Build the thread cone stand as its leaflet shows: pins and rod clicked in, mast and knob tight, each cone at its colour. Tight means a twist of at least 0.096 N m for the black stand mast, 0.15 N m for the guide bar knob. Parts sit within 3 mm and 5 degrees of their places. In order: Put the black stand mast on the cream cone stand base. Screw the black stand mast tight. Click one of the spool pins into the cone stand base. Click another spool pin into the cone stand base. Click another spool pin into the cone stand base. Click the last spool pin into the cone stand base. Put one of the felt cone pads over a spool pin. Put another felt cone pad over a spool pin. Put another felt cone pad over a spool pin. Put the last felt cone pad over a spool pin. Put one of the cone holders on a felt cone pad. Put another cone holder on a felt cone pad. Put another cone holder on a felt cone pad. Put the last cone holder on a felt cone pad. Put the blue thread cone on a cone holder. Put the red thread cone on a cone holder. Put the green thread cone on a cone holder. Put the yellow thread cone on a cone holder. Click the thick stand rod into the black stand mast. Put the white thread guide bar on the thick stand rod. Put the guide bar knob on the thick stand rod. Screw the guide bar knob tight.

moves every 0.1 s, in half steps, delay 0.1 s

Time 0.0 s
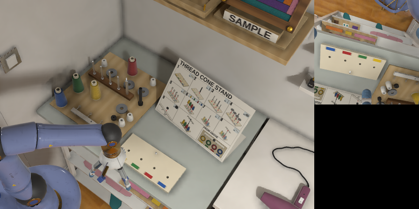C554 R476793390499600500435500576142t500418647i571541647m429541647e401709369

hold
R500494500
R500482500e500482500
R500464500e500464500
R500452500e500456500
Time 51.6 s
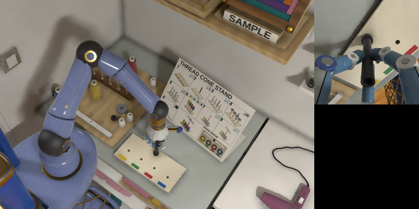C554 R516830440501600500450500413010t500489646i512506646m490509646e455718464

Rt503516491
Rt502514492i477500488m512480488
R497500501500498500500t501506497i491498496m506493496
R496500500499494502500t500499500i501500500m500501500
R496498500501494503500t500499500m499501500
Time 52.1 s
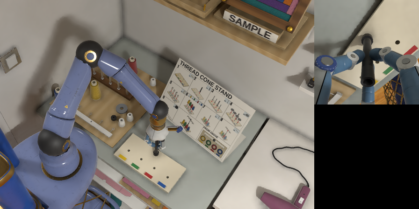C554 R516830440501600499452500412011t500488646i513506646m490510646e455718464

R497498501501494503500t500499500i500501500m498501500
R497498501500496500500t500498500i500502500m497501500
R498496499t500495499i502503499m495502500
R498480499t500492500i504505499m493502501
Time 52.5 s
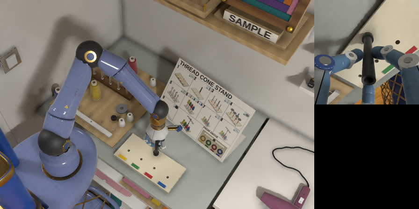C554 R516829441500600500455500411016t500486647i516507647m488511646e455718464

R500460500i505505499m494501500
R500444500i503503500m496500500
R500436500500498500500i501501500m498499500
R495444513499478502500
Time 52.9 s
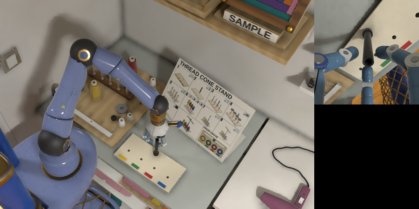C554 R515820441500600500455500411029t500478647i520512646m482512646e451714462

R485460531499454502500
R476474548500434500500
R468480561500420500500
R464486567500416500500
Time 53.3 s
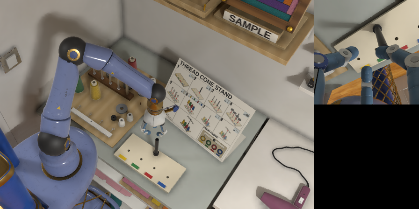C554 R512812448500600500492500400029t500478647i520512646m481511646e443708457

R464490572500416500500
R464492572502416501500e476486486
R465494570502414501500
R463496569502414501500
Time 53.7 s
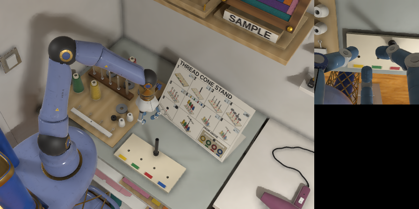C554 R504810464500600500554500416029t500478647i520512646m481511646e437703453

R463496569500414500500
R465496570500416500500
R464498572502416501500
R463500569502416501500
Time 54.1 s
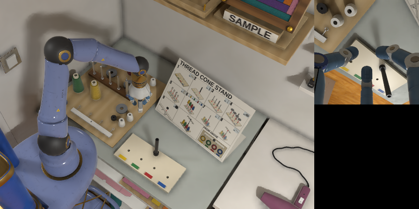C554 R496809479500600500594500466029t500478647i520512646m481511646e434702451

R463500569502416501500
R465500570502416501500
R465500570502414501500
R463502569502414501500
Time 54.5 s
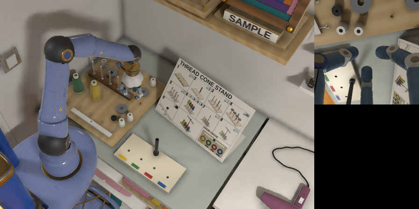C554 R488809494499600501596500529029t500478647i520512646m481511646e434703452

R463502569503416499500e497512523
R462502571503416499500
R462504571500414500500
R465506568500414500500
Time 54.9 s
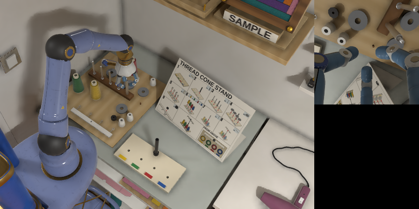C554 R480810510499600501558500581029t500478647i520512646m481511646e433705457

R465508568502416501500
R464510567503416499500
R465512568503418499500
R471514555500430500500
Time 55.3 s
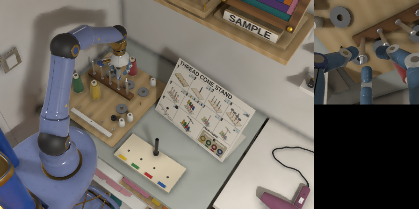C554 R473812523499600500506500600029t500478647i520512646m481511646e435710463

R480518537500448500500
R490512520503470499500
R498504506503488499500
hold
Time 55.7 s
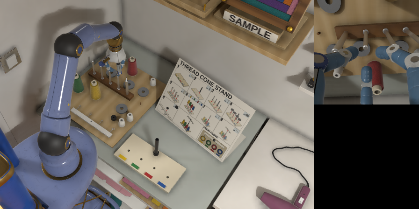C554 R468815532499600500465500594029t500478647i520512646m481511646e437714468

R500500500
Rt500502500m501499500
R500512500t500501500
R503530499t500506498i493496497m507496497
R503550499500502500500t500501500i498498500m502499500
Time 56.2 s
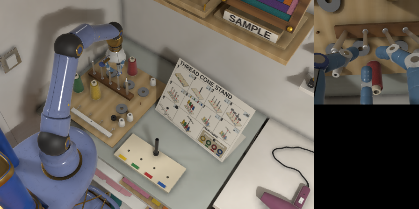C554 R469816532499600500465500593028t500479647i520512646m481511646e437714468

R502562501t500504499i496498499m504498499
R500560500t500499501i503501502m498501502
R501550498t500501500i499500500m501499500
R501538498t500498501i500500501m498501501e498518516
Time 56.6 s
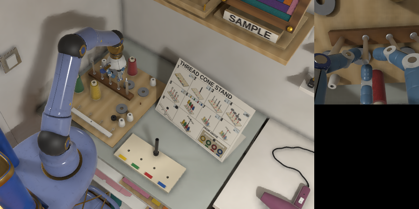C554 R469828532499600500465500594020t500482646i517510645m485509646e439719472

R500528500
R500516500
hold
hold
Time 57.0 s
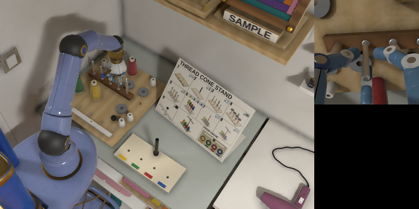C554 R469835532500600500465500594023t500481647i517510646m483510646e438722475

hold
Rt500505500i497498500m504498500
Ri496498500
R500500500t500506500i496498500m504497500
Rt500505500i496498500m504497500
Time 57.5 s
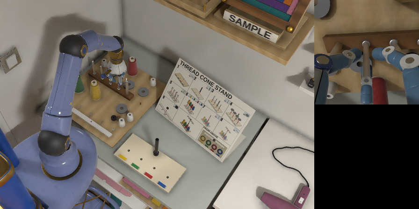C554 R469835531500600500465500594017t500484647i515508647m486508647e438722475

Rt500505500i496498500m504497500
Rt500506500i496498500m505498500
Rt500501500i496497500m501500500
Rt500503498i497498498m504498498
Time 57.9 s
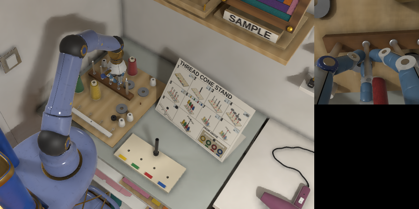C554 R469835532500600500465500594008t500490647i511506647m489506647e439722475

Rt500508495i490494494m511493493
Rt500512493i487493491m515491490
Rt500511494m514492491
Rt500510495
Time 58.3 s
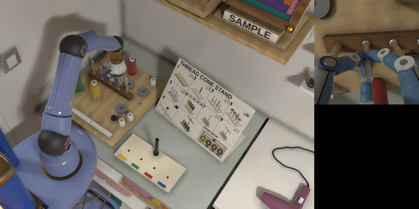C554 R469835532500600500465500594005t500491646i510505646m490505646e438722475

hold
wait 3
R500494500
R500480500
R500464496
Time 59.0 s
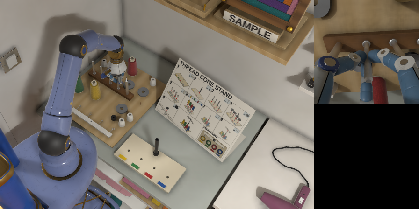C554 R469834532500600500465500594004t500491646i509505646m490505646e438722475

R501454483
R501452461
R502456432i487494492m514491491
R503464408498498499500
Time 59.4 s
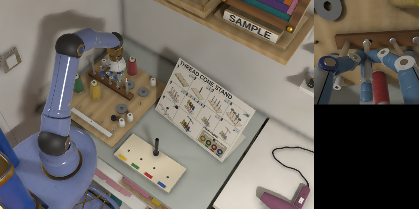C554 R469824526500600501465499594004t500491646i509505646m490505646e437716469

R508472397t500512494i485493491m516490490
R513478395t500513492i483492489m518489488
R518484395t500514492i482491489m519489487
R522488394
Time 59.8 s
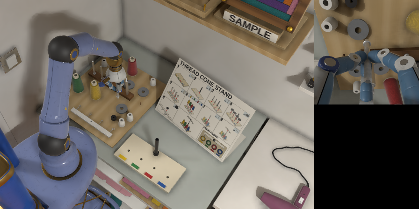C554 R471819504500600501464499593004t500492646i509505646m490505646e436704454

R526490394497498501500
R531492394
R535494395498498499500
R538496397
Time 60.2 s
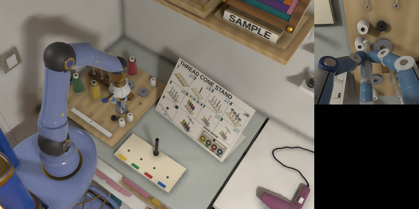C554 R476817481500600501464499593004t500492646i509505646m490505646e436698440

R544498399
R549500401
R555502404497498501500
R557504404
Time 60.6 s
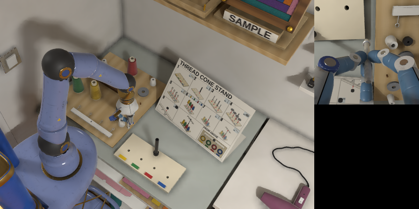C554 R484816462500600501463499593004t500492646i509505646m490505646e438695430

R562506407
R565508410
R568510413499498497500
R571512417
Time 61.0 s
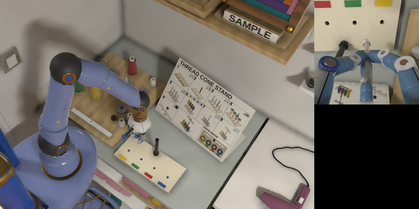C554 R499818440499600501462499592004t500492646i509505646m490505646e444696427

R572516419e557522508
R575520423
R577524428498498499500
R572528435
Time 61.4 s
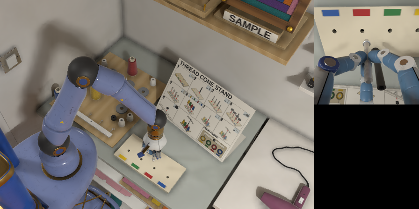C554 R515822423499600501461499592004t500492646i509505646m490505646e456700428

R559534451
R542534467
R522528483
R509518493
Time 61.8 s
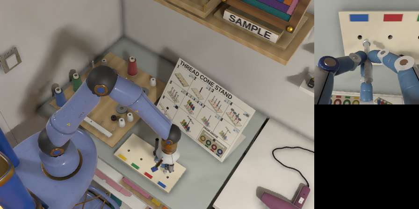C554 R526829413499600501460499592004t500492646i509505646m490505646e470708426

Rt500512494i484492490m518490488
Rt500508496i487495493m514492491
hold
hold
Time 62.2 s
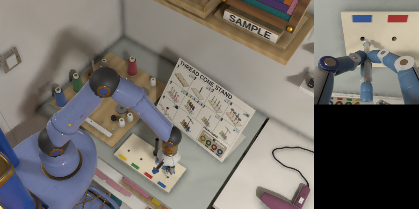C554 R526830413499600500460499592004t500491646i509506646m490505646e472709426

R500500500
R503502497501500498500
R507504494
R507506494503500499500
R506506496
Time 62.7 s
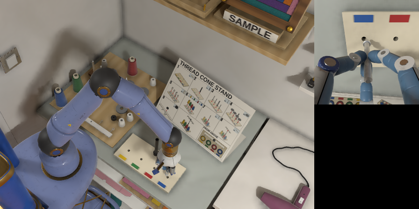C554 R527831412500600501461499592004t500491646i509506646m490505646e472709425

R506506496
R503508497
R501510498
R500510500
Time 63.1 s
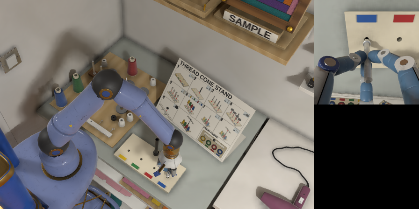C554 R528832412500600502460499592004t500491646i509506646m490505646e474710424

R500510500
R500510500
R500510500
R500510500t499510495i487493492m516492491
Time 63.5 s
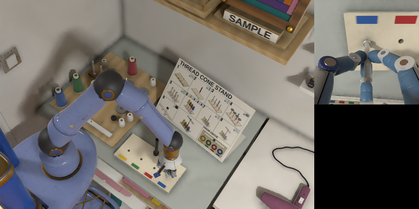C554 R528835411500600502461499592004t500491646i509506646m490505646e475711424

R500512500t499511494i485492491m517491489
R500512500t499512493i483491489m519490488
R500514500t499513493i482491489m520489487
R500516500t499513493
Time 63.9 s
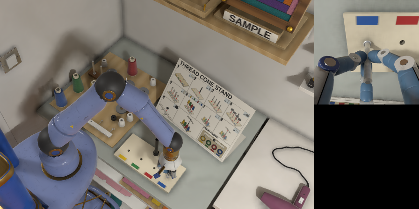C554 R528836411501600502461499592004t500492646i509505646m490505646e476712424

R498518499t499512493
R498518499
R499520502
R502500501500500500500t500513493i483490489m519489488
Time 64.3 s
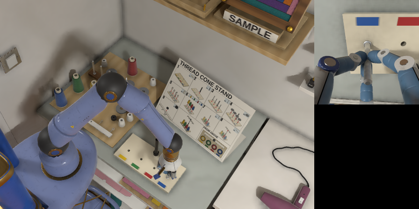C554 R528837411501600502461499592003t500492645i509505645m490505646e477713424

R500498500
hold
hold
hold
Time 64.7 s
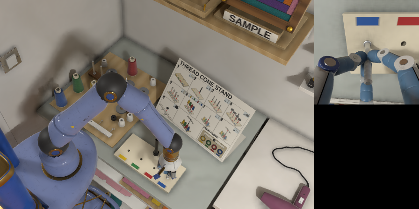C554 R528837411501600502461499592004t500492645i509505646m490505646e477713424

hold
R500500500500496500500t500510495i487493492m515492491
R500500500500492500500t500503498i495497497m505497497
R500500500500492500500t500499500i501500500m499500500
R500500500500494500500t500499500i501501500m499501500
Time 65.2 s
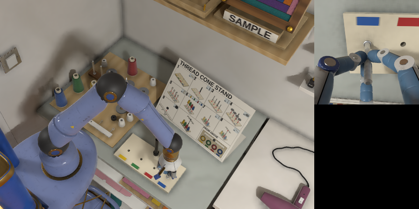C554 R528837411501600502459499591004t500492646i509505646m490505646e477713423

R500498500t500498500i502501500m499501500
R500494500t500498500i502501500m499501500
R500478500t500493500i505503500m496503500
R500458500t500492500i505503500m495503499
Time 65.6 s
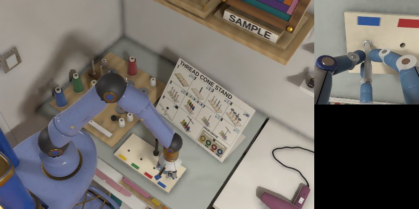C554 R528837411501600502456499590009t500489646i512506646m487506647e476712423

R498440499m496503500
R497434503499498502500
R491440518t500499501i501501501
R480452537
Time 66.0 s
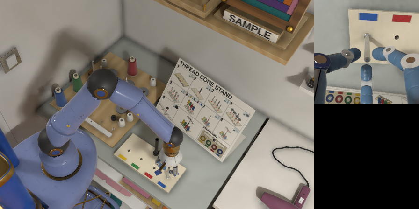C554 R528825412501600502455499589022t500481646i516509646m483510646e469707423

R466462562
R456470581
R449476592
R447480593
